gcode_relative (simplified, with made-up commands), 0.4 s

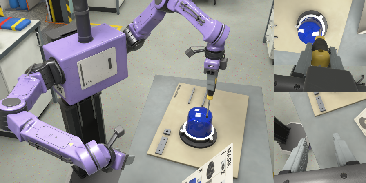R 561 -200 1081, -24 67 -71, 94 34 0, 50. L 579 219 1183, 5 2 -100, 45 -89 0, 32. Base. Camera 1110 -573 1864, -62 50 -61, 64 76 -3

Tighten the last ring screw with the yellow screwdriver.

T2 G91 G1 X17.2 Y8.7 Z-8.4 A0.0 B0.1 C20.6 S0.0
